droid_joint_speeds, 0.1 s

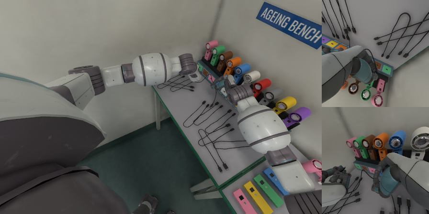R joints 49 20 -54 85 19 -43 86, 798 95 111, 18 68 -71, 97 -25 1, 0, tips 25 47 133, 30 62 135, 9 56 79. L joints 55 43 -59 94 28 -49 -93, 833 239 150, 95 23 -21, 5 57 82, 0, tips 16 -48 152, 26 -67 155, 9 -56 79. Torso joints 554. Base. Camera 108 39 743, 48 31 -82, 54 -84 0

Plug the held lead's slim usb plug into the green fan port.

[-0.15, 0.17, 0.08, 0.46, -0.07, -0.24, 0.08, 1.00, 0.000, 0.000, 0.000, 0.000, 0.000, 0.000, 0.000, 0.000, 0.000, -0.30, -0.05, 0.49, 0.21, -0.01, -0.27, 1.10, 1.00, 0.000, 0.000, 0.000, 0.000, 0.000, 0.000, 0.000, 0.000, 0.000, 0.000, 0.000, 0.000, 0.00]
